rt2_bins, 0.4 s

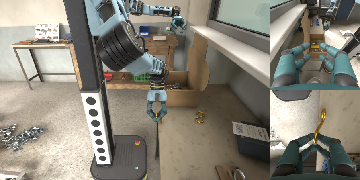R 250 -293 868, -2 -26 -97, 100 -7 0, 0, tips 19 -5 129, 19 4 130, -19 6 130, -19 -5 130. L 448 298 1155, -5 -90 -42, -100 5 0, 25, tips 18 21 132, 19 -21 131, -19 -20 131, -19 21 131. Base. Camera 186 -855 1327, -4 87 -49, 100 3 -4

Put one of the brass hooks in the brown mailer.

0 150 127 163 128 128 128 255 128 128 128 128 128 128 128 128 128 128 128 128 128 128 128 128 128 128 198 128 128 128 128 128 128 128 128 128 128 128 128 128 128 128
